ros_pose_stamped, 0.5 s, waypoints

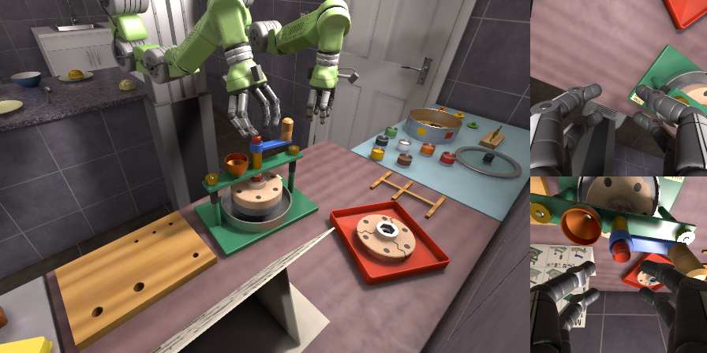R 596 -108 295, 38 4 -92, -10 100 0, 51, tips 19 -34 147, 18 33 147, -18 33 147, -18 -33 147. L 578 144 251, 0 0 -100, 42 -91 0, 38, tips 19 27 146, 18 -28 146, -18 -27 146, -18 27 146. Base. Camera 1062 -489 590, -61 52 -59, 65 76 1
right_pose: {position: {x: 0.5965, y: -0.1083, z: 0.2950}, orientation: {x: -0.048, y: 0.979, z: 0.011, w: 0.196}}
right_gripper: {position: 0.0513}
right_thumb: {thumb_x: 0.0187, thumb_y: -0.0340, thumb_z: 0.1469}
right_index: {index_x: 0.0184, index_y: 0.0333, index_z: 0.1470}
right_middle: {middle_x: -0.0184, middle_y: 0.0331, middle_z: 0.1466}
right_ring: {ring_x: -0.0184, ring_y: -0.0332, ring_z: 0.1468}
left_pose: {position: {x: 0.5781, y: 0.1442, z: 0.2508}, orientation: {x: 0.977, y: 0.214, z: -0.001, w: 0.001}}
left_gripper: {position: 0.0383}
left_thumb: {thumb_x: 0.0187, thumb_y: 0.0268, thumb_z: 0.1462}
left_index: {index_x: 0.0184, index_y: -0.0275, index_z: 0.1460}
left_middle: {middle_x: -0.0184, middle_y: -0.0274, middle_z: 0.1460}
left_ring: {ring_x: -0.0184, ring_y: 0.0266, ring_z: 0.1463}
base: {forward: 0.0000, left: 0.0000, turn_left: 0.000}

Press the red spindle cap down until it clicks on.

right_pose: {position: {x: 0.5789, y: -0.1796, z: 0.3093}, orientation: {x: -0.048, y: 0.979, z: 0.010, w: 0.195}}
right_gripper: {position: 0.0600}
right_thumb: {thumb_x: 0.0188, thumb_y: -0.0376, thumb_z: 0.1468}
right_index: {index_x: 0.0184, index_y: 0.0385, index_z: 0.1470}
right_middle: {middle_x: -0.0184, middle_y: 0.0383, middle_z: 0.1465}
right_ring: {ring_x: -0.0184, ring_y: -0.0384, ring_z: 0.1468}
left_pose: {position: {x: 0.5780, y: 0.1440, z: 0.2510}, orientation: {x: 0.977, y: 0.215, z: -0.001, w: 0.001}}
left_index: {index_x: 0.0184, index_y: -0.0272, index_z: 0.1459}
left_middle: {middle_x: -0.0184, middle_y: -0.0277, middle_z: 0.1460}
left_ring: {ring_x: -0.0184, ring_y: 0.0271, ring_z: 0.1462}
base: {forward: 0.0001, left: 0.0000, turn_left: 0.000}
